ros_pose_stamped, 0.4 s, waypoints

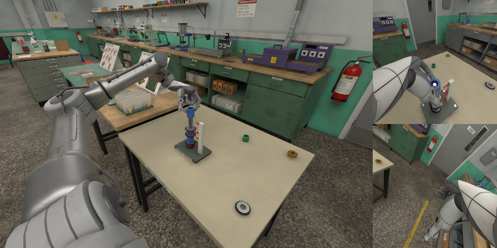R 578 -310 1107, 0 0 -100, 100 0 0, 104, tips 9 -10 133, 25 112 135, 7 113 135, -11 113 131. L 554 543 974, -14 -51 -85, -97 26 1, 15, tips 16 -29 122, 18 -72 124, 7 -48 68, -11 -46 60. Base. Head 49 32. Camera 114 69 1310, 56 64 -53, 75 -66 0
right_pose: {position: {x: 0.5775, y: -0.3102, z: 1.1072}, orientation: {x: -0.707, y: -0.707, z: 0.001, w: 0.001}}
right_gripper: {position: 0.1037}
right_thumb: {thumb_x: 0.0088, thumb_y: -0.0099, thumb_z: 0.1331}
right_index: {index_x: 0.0249, index_y: 0.1122, index_z: 0.1349}
right_middle: {middle_x: 0.0065, middle_y: 0.1127, middle_z: 0.1353}
right_ring: {ring_x: -0.0114, ring_y: 0.1131, ring_z: 0.1314}
left_pose: {position: {x: 0.5542, y: 0.5430, z: 0.9736}, orientation: {x: 0.585, y: -0.763, z: 0.165, w: 0.220}}
left_gripper: {position: 0.0152}
left_thumb: {thumb_x: 0.0161, thumb_y: -0.0289, thumb_z: 0.1221}
left_index: {index_x: 0.0176, index_y: -0.0721, index_z: 0.1236}
left_middle: {middle_x: 0.0071, middle_y: -0.0483, middle_z: 0.0676}
left_ring: {ring_x: -0.0108, ring_y: -0.0463, ring_z: 0.0600}
base: {forward: 0.0000, left: 0.0000, turn_left: 0.000}
head: {pan: 0.852, tilt: 0.553}

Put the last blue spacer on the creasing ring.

right_pose: {position: {x: 0.5774, y: -0.3103, z: 1.1076}, orientation: {x: -0.707, y: -0.707, z: 0.000, w: 0.001}}
left_pose: {position: {x: 0.5539, y: 0.5433, z: 0.9241}, orientation: {x: 0.585, y: -0.763, z: 0.165, w: 0.219}}
left_gripper: {position: 0.0005}
left_thumb: {thumb_x: 0.0161, thumb_y: -0.0408, thumb_z: 0.1186}
left_index: {index_x: 0.0196, index_y: -0.0593, index_z: 0.1190}
left_middle: {middle_x: 0.0071, middle_y: -0.0484, middle_z: 0.0675}
left_ring: {ring_x: -0.0108, ring_y: -0.0455, ring_z: 0.0606}
base: {forward: 0.0000, left: -0.0001, turn_left: 0.000}
head: {pan: 0.849, tilt: 0.554}
